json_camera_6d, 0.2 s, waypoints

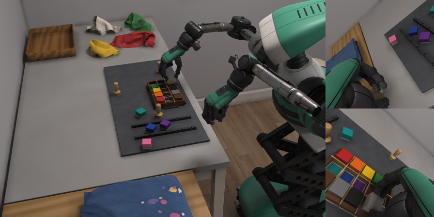R 37 -142 1695, 3 82 56, -97 15 -17, 27, tips 15 26 125, 24 68 125, 6 68 125, -10 42 56, -22 42 51. L 180 36 1315, 6 82 57, 97 -18 16, 15, tips 15 -32 125, 24 -62 126, 6 -62 125, -10 -40 66, -21 -39 59. Base. Camera 1721, -4 -82 -56
{"right": {"position": [0.037, -0.142, 1.695], "rotation": [0.221, 0.546, -0.808, -0.975, 0.147, -0.168], "gripper": 0.027, "thumb": [0.015, 0.026, 0.125], "index": [0.024, 0.068, 0.125], "middle": [0.006, 0.068, 0.125], "ring": [-0.010, 0.042, 0.056], "little": [-0.022, 0.042, 0.051]}, "left": {"position": [0.180, 0.036, 1.315], "rotation": [-0.231, -0.540, 0.809, 0.971, -0.178, 0.159], "gripper": 0.015, "thumb": [0.015, -0.032, 0.125], "index": [0.024, -0.062, 0.126], "middle": [0.006, -0.062, 0.125], "ring": [-0.010, -0.040, 0.066], "little": [-0.021, -0.039, 0.059]}, "base": [0.000, 0.000, 0.000]}

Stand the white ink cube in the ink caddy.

{"right": {"position": [0.036, -0.134, 1.702], "rotation": [0.221, 0.531, -0.818, -0.975, 0.145, -0.168], "gripper": 0.012, "thumb": [0.016, 0.040, 0.121], "index": [0.023, 0.061, 0.124], "middle": [0.006, 0.062, 0.123], "ring": [-0.010, 0.041, 0.057], "little": [-0.021, 0.041, 0.052]}, "left": {"position": [0.180, 0.036, 1.315], "rotation": [-0.231, -0.540, 0.809, 0.971, -0.178, 0.159], "gripper": 0.016, "thumb": [0.015, -0.032, 0.124], "index": [0.024, -0.062, 0.126], "middle": [0.006, -0.062, 0.125], "ring": [-0.010, -0.040, 0.065], "little": [-0.021, -0.039, 0.059]}, "base": [0.000, 0.000, 0.000]}
